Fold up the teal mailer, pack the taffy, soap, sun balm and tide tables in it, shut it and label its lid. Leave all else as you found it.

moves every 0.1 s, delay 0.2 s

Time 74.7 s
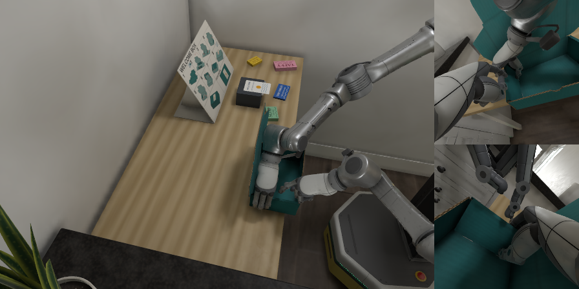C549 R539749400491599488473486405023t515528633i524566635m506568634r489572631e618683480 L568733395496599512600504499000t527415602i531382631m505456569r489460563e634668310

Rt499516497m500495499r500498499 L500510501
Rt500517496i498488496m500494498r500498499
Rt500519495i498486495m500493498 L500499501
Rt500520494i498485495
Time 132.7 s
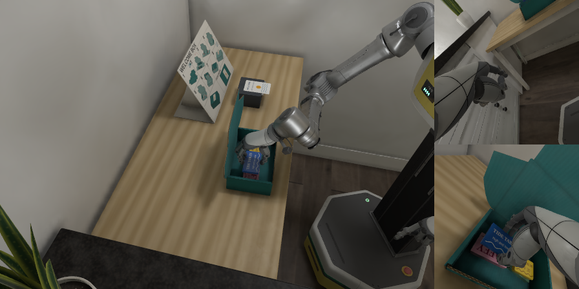C549 R530741434500600500402500519053t513516634i525585636m506585635r489580632e601709503 L661753368492600497598509519000t527415602i531381631m505456569r489460563e712679294

R501513501t499521496
Rt499521496
R501503501t499519497i500490498m500494499
Rt498515498i500492499m500495499e498498501
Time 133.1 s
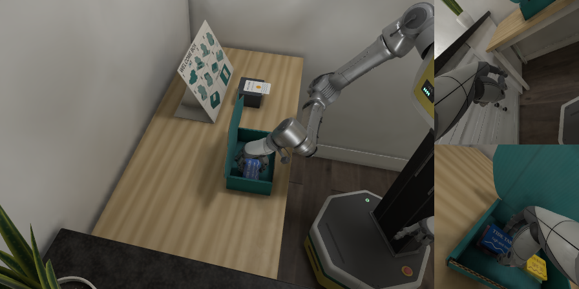C549 R530747433500600500402500518051t513517634i525584635m506584635r489581632e603710503 L661753368492600497598509519000t527415602i531381631m505456569r489460563e712679294

Rt498512498i500493499m500497499
Rt497507499i500496500m500498500r501500500
R500499501500500500500t497507499
Rt497508499
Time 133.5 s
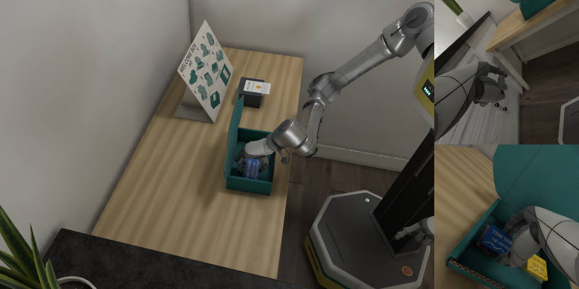C549 R530747433499600500402499518052t513516634i525584635m506584634r489580632e602710503 L661753368492600497598509519000t527415602i531381631m505456569r489460563e711679294

Rt497508499m500498500r499498500
R501500501t498508500
R501499501500500500500t497508500i500497500
Rt498509499i500496500
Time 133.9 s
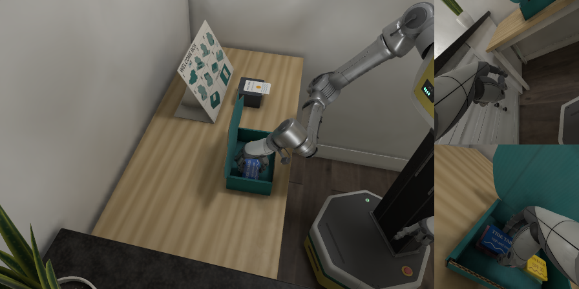C549 R530747433499600501402499518053t513515634i525584635m506584635r489580632e602710503 L661753368492600497598509519000t527415602i531381631m505456569r489460563e711679294

Rt498511499i499494500m500497500r500498499
Rt498513498i499493499m500496500r500497499
Rt498514498
Rt498513498
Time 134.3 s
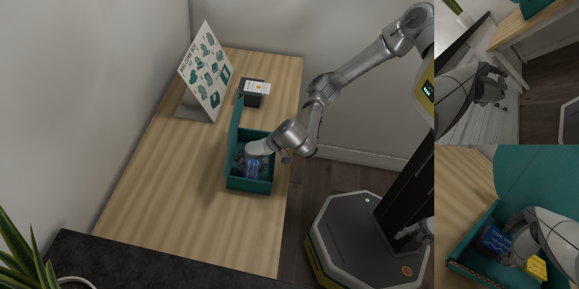C549 R530747433499600501402499518052t513516634i525584636m506584635r488579631e602710503 L661753368492600497598509519000t527415602i531381631m505456569r489460563e712679294

Rt501509499
Rt500510499i500495499m500495499
Rt500511498i500494499r500499500
Rt500506500i500497500m500497500
Rt500501500i499500500m500500501r500501500
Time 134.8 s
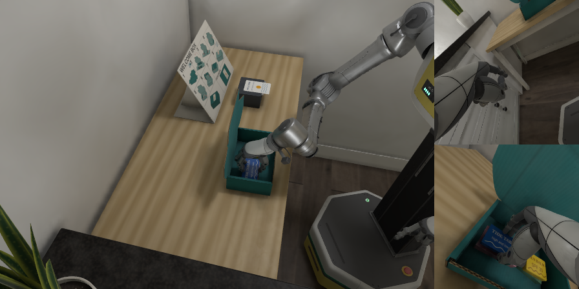C549 R530746433498600501402498518048t513518634i525581635m506584635r489577631e602710503 L661753368492600497598509519000t527415602i531381631m505456569r489460563e711679294

Rt500499500i500501500m500501500
Rr500502500
Rt500499500i500502500m500502500r500502500
Rt500499500i500503500m500503500r500502500
Rt499496500i500506501m500507501r500505500
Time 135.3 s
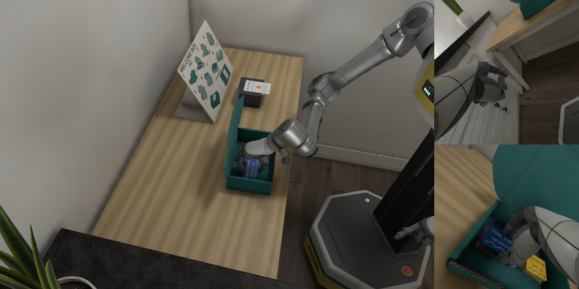C549 R530746433498600501402498518050t513517634i525581635m506584635r488578631e602710503 L661753368492600497598509519000t527415602i531381631m505456569r489460563e711679294

Rt499493499i500512500m500511500r500511500
Rt498490500i500516500m500514500r500516500
Ri500515499m500508500
Ri500505500m500502500
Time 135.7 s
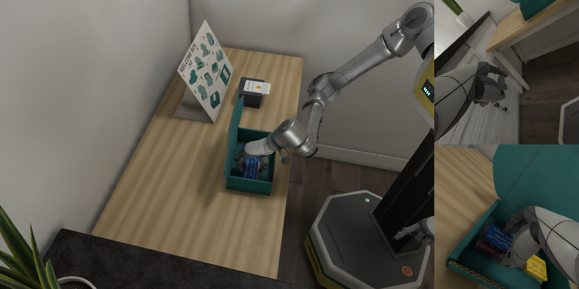C549 R530747433499600501402499518068t512510634i525593635m506595635r488590631e602710503 L661753368492600497598509519000t527415602i531381631m505456569r489460563e711679294

Ri500498500m500498500
R501494501
R501486501499500499500
R503473500499499499500
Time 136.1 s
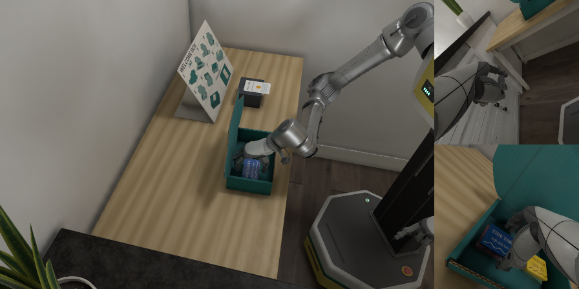C549 R530746433499600501402499518076t511505634i525597635m506597635r488596631e602710503 L661753368492600497598509519000t527415602i531381631m505456569r489460563e712679294

R505455499499497501500
R510450497499490504500e489489511
R520461494498477509500
R528475491497468513500
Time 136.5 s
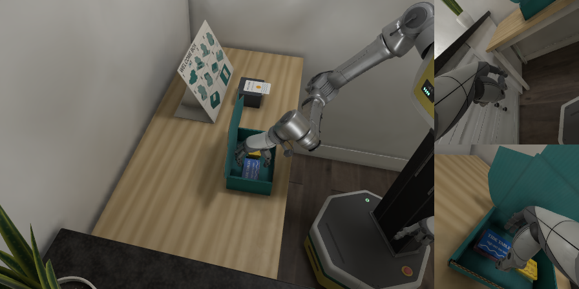C549 R532730432497600499401497511075t511505634i525597635m506597635r488596631e599707505 L661753368492600497598509519000t527415602i531381631m505456569r489460563e712679294

R534487489496465515500
R536495487496465514500e515496544
R537498486496465514500e514492542
R531500489497471511500
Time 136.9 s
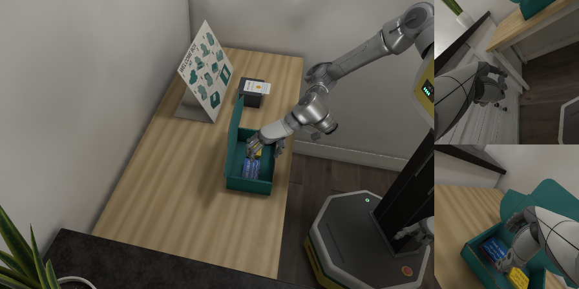C549 R545722427479597489410476464075t511505634i525597635m506597635r488596631e603705523 L661753368492600497598509519000t527415602i531381631m505456569r489460563e712679294

R517500495498484506500
hold
hold
R501500500499500499500
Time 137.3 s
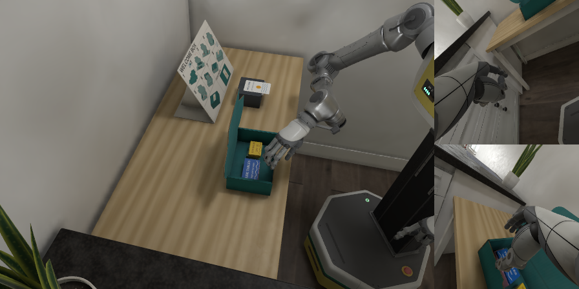C549 R552722423472594480426466442075t511505634i525597635m506597635r488596631e607703531 L661753368492600497598509519000t527415602i531381631m505456569r489460563e711679294

Lt500501502
Lt497512513i498502501m500504508r500501504
Lt490542531i496504502m500493539r500502527
Lt485572532i495506503m500462560r499477559
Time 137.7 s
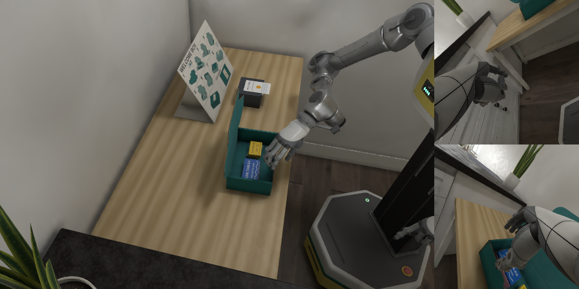C549 R552722423473594479426466443075t511505634i525597635m506597635r488596631e607703531 L661753368492600497598509519000t527417605i531382632m505457571r489460564e711679294

Lt486573520i495506503m501438555r498438562
Lt491554503i497503501m501443529r499427540
Lt495532496i499501501m501464507r501447510
Lm501483500r501479499
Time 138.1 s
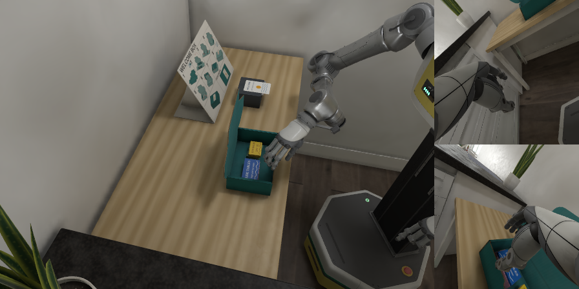C549 R552722423473594479426466443075t511505634i525597635m506597635r488596631e607703531 L661753368492600497598509519071t512488637i525387635m506413634r488424630e711679294

Lr501493498
Lr500498499
B500500495
B501500483
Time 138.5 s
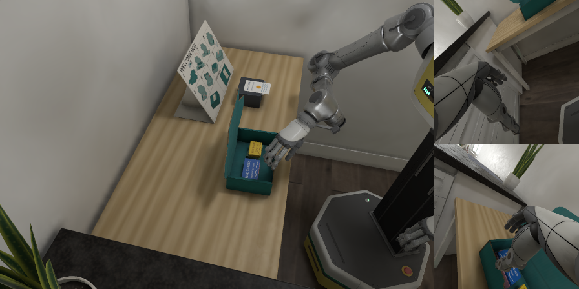C549 R552722423473594479426466443075t511505634i525597635m506597635r488596631e607703531 L661753368492600497598509519104t509510633i525388635m507388635r489387631e711679294

B503500467
B504499453
B504499441
B505499434
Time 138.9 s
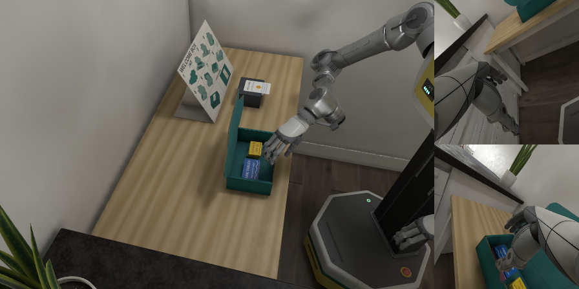C549 R551722435471594482421466449075t511505634i525597635m506597635r488596631e615703539 L654753371491600498599509510104t509510633i525388635m507388635r489387631e697679293

B505499432
B505499434
B504500440
B504500450
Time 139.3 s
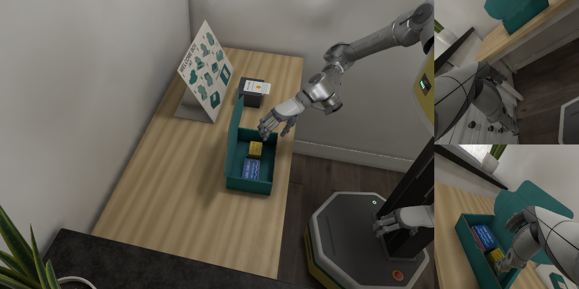C549 R551722460469594487413466464075t511505634i525597635m506597635r488596631e635703552 L641753379491600500599509492104t509510633i525388635m507388635r489387631e666679294

B503500464
B502500480
hold
hold
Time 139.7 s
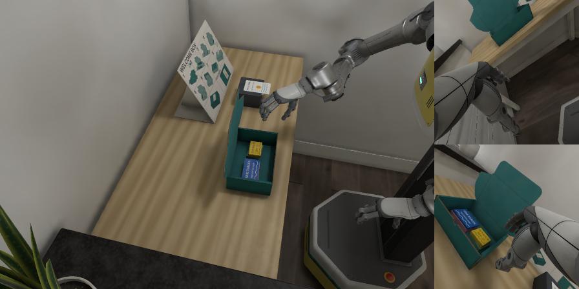C549 R554722479467594491409466476075t511505634i525597635m506597635r488596631e647703557 L632753386491600501597509479104t509510633i525388635m507388635r489387631e649679298

hold
hold
hold
R489502489500513489500t500501500i500497500m500498500r500498500 L474495508t501495501i500503501m500501500r500503500
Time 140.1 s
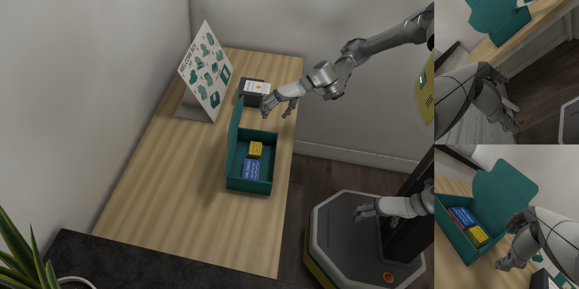C549 R554722479467594491409466477075t511505634i525597635m506597635r488596631e647703557 L632753386491600501597509478104t509510633i525388635m507388635r489387631e649679298

R479507478501526478500t501504500i500494500m500495500r500494500 L448491515t501492501i500507501m500505500r500506500e467506508
R476520481502529475500t501508500i500491500m500492500r500491500 L436490517t502489501i500510501m500508500r500509500e458506511
R481531491502525478500t502510500i500489500m500490500r500489500 L437489517t502490500i500511500m500510500r500510500e459504512
R491527498501515487500t502511500i500489500m500489500r500489500 L441485519501500504500t502490500i500509499m500511500r500511500e463502513
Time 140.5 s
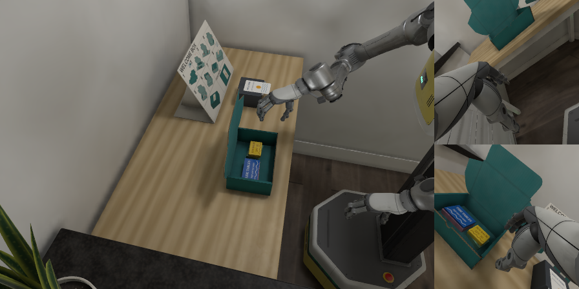C549 R548725474486599497401486500070t512508634i525593635m506594635r488593631e630706540 L617751391491600501597509478096t510504634i525393636m507391635r489391631e637681301

R500517501t502510500i500489500m500489500r500489500 L444482520501499508500t502490500i500509499m500511500r500511500e467503512
R503510502t502510500i500490500m500489500r500490500 L445478519502499511500t502489500i500509500m500511500r500511500e469502513
R503506501t501509500i500496500m500495500r500495500 L445475518502499512500t502489500i500510500m500511500r500511500e470500512
Rt501504500i500496500m500495500r500497500 L445473517503499512500t502490500i500511500m500511500r500511500e471498513
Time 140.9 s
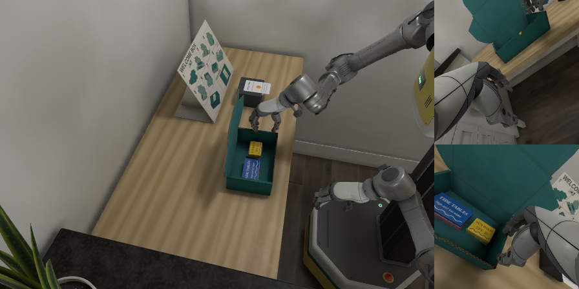C549 R545735473502600499402502518042t514520634i525577635m506578635r489577631e627707532 L587743399483598503596517479067t512490634i525407635m507406635r489407631e622682306

Rt500506499i500497499m500498499 L445471518503499511500t502491500i500511500m500511500r500511500
Rt501514497i499492498m500495498 L447470519502500511500t501491500i500511500m500511500r500511500
Rt502522495i499489497m500495498 L448469518502500512500t501492500i500505500m500507500r500505500e473496515
Rt502521495i499492498 L448468518503499512500t500498500i500505500m500505500r500505500e472494515
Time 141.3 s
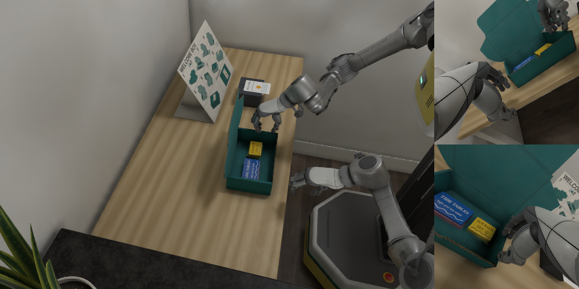C549 R545735473503600499402503518037t514521634i525573635m506574635r489575631e627707532 L565732406469595506593531481044t514479634i525419636m507418635r489419631e610681312

Rt501519496i500495499m500497500 L449468517504499512500t500498500i500503500m500504500e475495515
R500504501t500509498m500498500 L456463513508500514500m500501500e486494507
Rt498489504i501510503m500504502 L465456509513502518500t500493499i500504499m500502499e497493498
Rt497486505m500506502 L475449504519504522500t500499500i500501500m500501500e508494490
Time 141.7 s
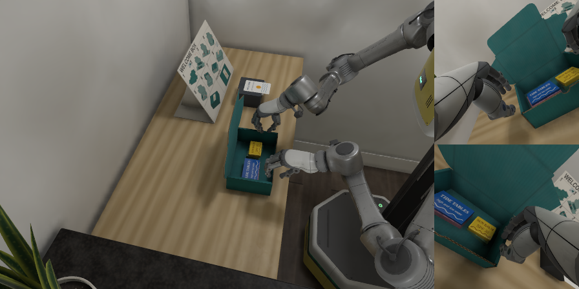C549 R545736473502600499402502518011t517539630i524563632m506569633r489574631e627708532 L540716414451586512585551485032t515474634i525426635m507425635r489426631e600678318

Rt497483505m500507502 L481446501523505524500t500498500i500502500m500502500e514497488
Rt497482505m501506502 L482445500525505526500t500502500i500498500m500500501e513502492
Rt496480504 L481446501526506526500t500501500i500499500e507506499
Rt496480503 L479451505526506526500e498513509
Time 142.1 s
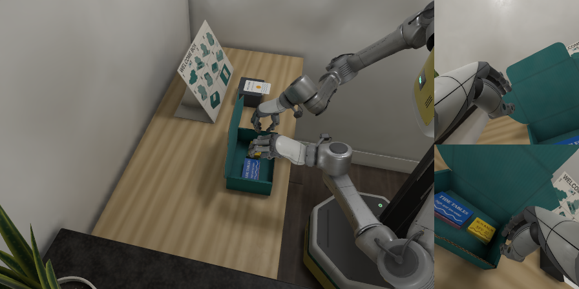C549 R545735473501600500402502518022t516536633i525574635m506574635r489574631e627707532 L528691417427556539562579502028t515471634i525428635m507427635r489426631e603676314

Rt496479503 L474457511525506525500e486517522
Rt496479502 L466475524518504518500m500500499e474520536
Rt496479502 L461495535509502510500e469519545
Rt497480501 L468507531503501504500e476514538
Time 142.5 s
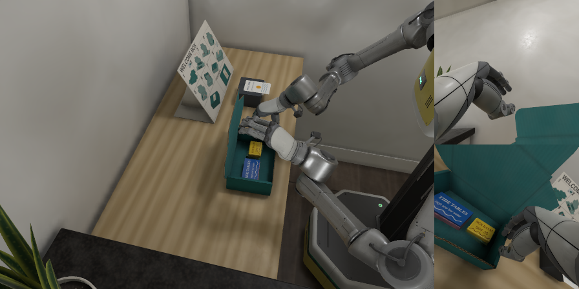C549 R545735473501600499402501518028t515531634i525574635m507575636r489574631e627707532 L515672422419514557534590527030t515472634i525426635m507426636r489426631e598683322

Rm500501500 L481512519e486508524
L498511507
L510508500
L517508498
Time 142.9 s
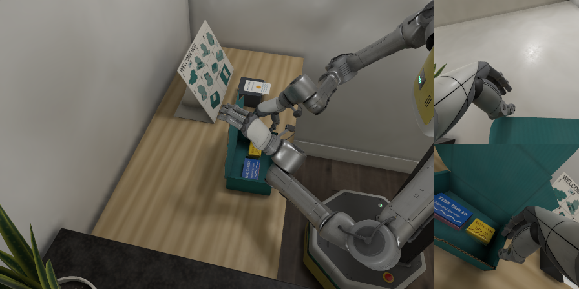C549 R544735473502600499402502518034t514524634i525574635m507575635r489574631e627707532 L506676431419509558531590530028t515471634i525426635m507426635r489426631e591687333

Rt498489501 L520508497t499504501
Rt498490501m500499500 L522512497500500500500t499505501
Rt498491501 L521517497t498508502
Rt498491501m500498500 L516524497t498513502
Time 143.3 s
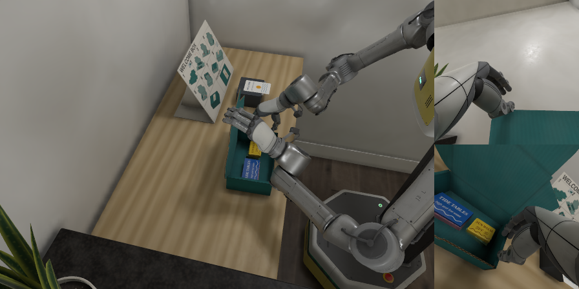C549 R545735473502600499402502518036t514523635i525574635m507576636r489574631e627707532 L513679430419508558531590530021t516463632i525426635m507426635r489426631e596689331

Rt499492501 L510529498t496520504e507507500
L501534499t495528506e503507504
Rt499492501 L493537499t493535508e501508508
Rt499493501 L489532501t493537506e498507510
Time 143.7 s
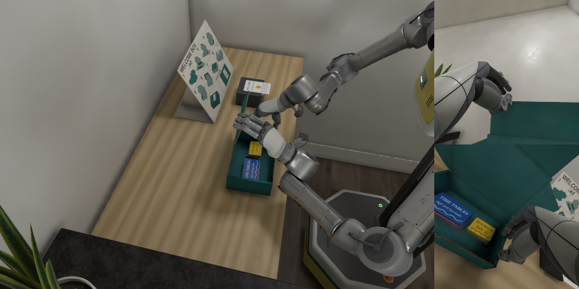C549 R545735473502600499402502518033t514525635i525574635m507574636r489574631e627707532 L519685430419507558530590531006t519448627i525426635m507426635r489426631e599693331

L490521503t495527502
Rt499496501 L498503498
Rt500497501 L505487492t498510500
Rt500498501 L505477485t499504499
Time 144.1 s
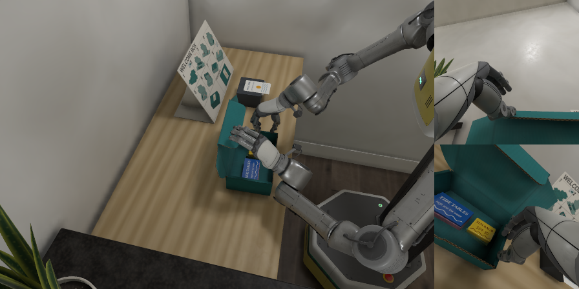C549 R545735473502600499402502518035t514523635i525574635m507573635r489574631e627707532 L514696430419508558531590530041t513484635i525426635m507426635r489426631e598694333

Rt500499500 L502474480498500499500t500498499
Rt500499500 L498480474491500495500t501494500
L496489468483500491500t501492500
Rt500501500 L495503463474501486500t502490500e508446457
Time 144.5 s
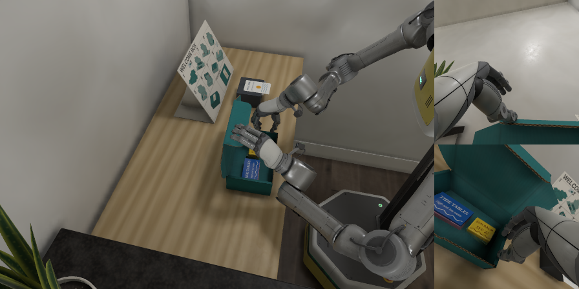C549 R545735473502600499402502518034t514524635i525574635m507574635r489574631e627707532 L515687421419515557534591525044t512486635i525426635m507426635r489426631e600686323

L493515461467502482500t502490499e505438461
Rt500502500 L483526468464502480500t501492499e495445478
Rt500503500 L475530479466501481500e484458495
L481519490479500488500e485475502
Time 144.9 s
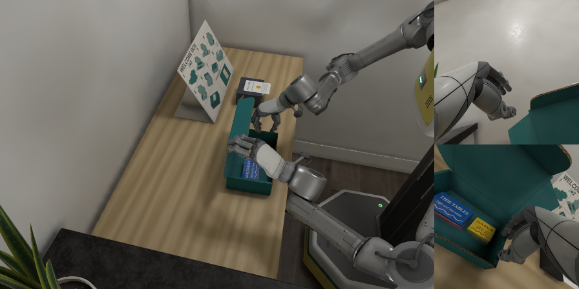C549 R545735473502600499402502518033t514524635i525574635m507574635r489574631e627707532 L512693406428552545554584489033t514476635i525427635m507426635r489426631e602662308

Rt501503500 L494507497492500495500t500499500
Rt501504500 Lt500499500
Rt501505499 L501499501
Rt501505499
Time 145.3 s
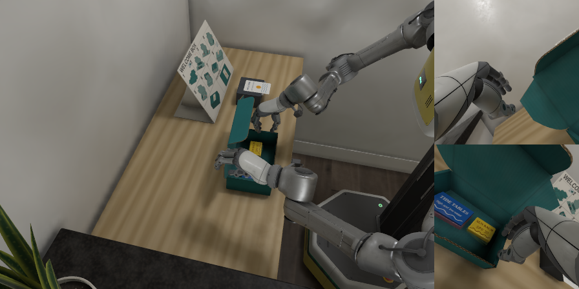C549 R545735473502600499402503518033t514524635i525574635m507574635r489574631e627707532 L506701401438572530565569469031t515473634i525427635m507426635r489426631e599656308

Rt501505499 L500499502
Rt501506499 L500499502
Rt501507499 L499499503
hold
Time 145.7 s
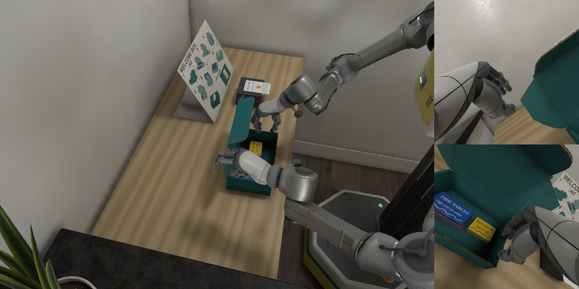C549 R545735473502600499402502518033t514525634i525574635m507574635r489574631e627707532 L506701401437572530565569469030t515473634i525427635m507426635r489426631e598656308

Rt501508499
hold
Rt502509499m500499500
L495502504
Rt502510499 L476513512
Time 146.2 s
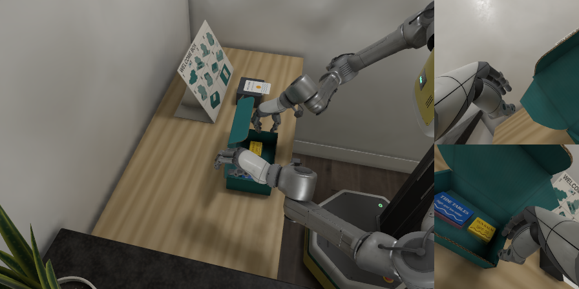C549 R545735473502600499402502518033t514525634i525574635m507574635r489574631e627707532 L506701401437572530565569469030t515473634i525427635m507426635r489426631e598656308

L464520518e478525527
L475515519
Rt502510499m500501500 L494506514
Rt502511498 L508501507
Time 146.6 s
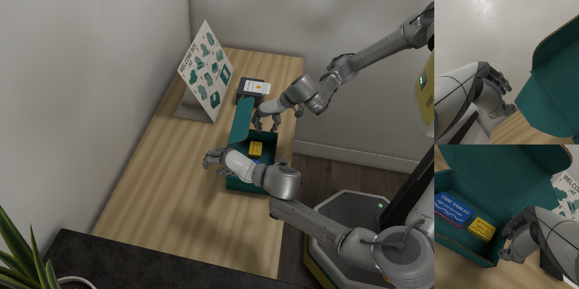C549 R545735473503600499402503518032t514525635i525574635m506573635r489574631e627707532 L495707408438572530565569469030t515473634i525427635m507426635r489426631e591664317

L515499504501500500500
Rt502510498 L519501504504499499500
L522504506509498497500
L522506508517495494500e512517498
